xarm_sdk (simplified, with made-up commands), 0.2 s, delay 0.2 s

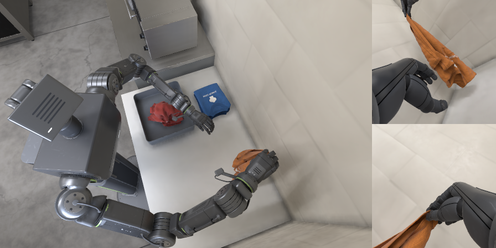R 666 -26 549, 52 56 -65, 44 47 76, 0, tips 12 34 106, 18 43 106, 2 41 107, -11 38 102, -23 40 92. L 479 170 229, 50 -39 -77, -61 47 -64, 44, tips 13 -11 104, 18 -68 105, 3 -67 105, -11 -68 102, -23 -70 92. Base. Camera 450 -215 1208, -7 39 -92, 100 6 -5
right.set_servo_cartesian([665.8, -26.0, 549.2, 130.3, 0.0, 136.9])
right.set_gripper_position(0)
right.move_thumb(11.7, 33.5, 105.9)
right.move_index(17.6, 42.9, 105.7)
right.move_middle(2.0, 41.0, 106.6)
right.move_ring(-10.9, 37.7, 102.3)
right.move_little(-23.1, 40.2, 92.0)
left.set_servo_cartesian([479.0, 169.6, 229.3, -140.4, -0.3, -127.5])
left.set_gripper_position(467)
left.move_thumb(12.5, -10.6, 104.5)
left.move_index(17.8, -67.7, 105.5)
left.move_middle(2.9, -67.4, 105.2)
left.move_ring(-10.9, -68.1, 102.0)
left.move_little(-23.2, -69.8, 91.6)
base.move(0.0, 0.0, 0.0)

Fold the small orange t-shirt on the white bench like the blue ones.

right.set_servo_cartesian([666.1, -25.4, 553.3, 129.8, 0.2, 137.0])
right.move_thumb(15.4, 61.1, 94.7)
right.move_index(16.2, 27.0, 98.9)
right.move_middle(4.1, 32.3, 102.2)
right.move_ring(-10.9, 37.6, 102.3)
right.move_little(-23.1, 40.9, 91.9)
left.set_servo_cartesian([478.8, 170.6, 229.5, -140.0, -0.2, -127.8])
left.move_thumb(12.0, -10.4, 104.2)
left.move_index(17.8, -67.6, 105.5)
left.move_middle(3.0, -67.5, 105.2)
left.move_little(-23.5, -70.0, 91.9)
base.move(0.0, -0.1, 0.0)
